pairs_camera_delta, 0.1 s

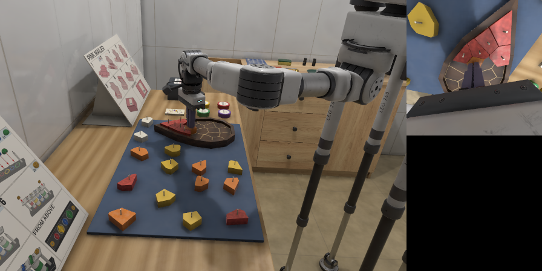R -44 -42 1072, -4 88 48, -51 -43 75, 2. Base. Camera 531, 5 -88 -47

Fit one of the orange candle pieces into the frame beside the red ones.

position x=+0 y=+1 z=+0 rotation rx=+0.0 ry=+0.0 rz=+0.1 grip=+11
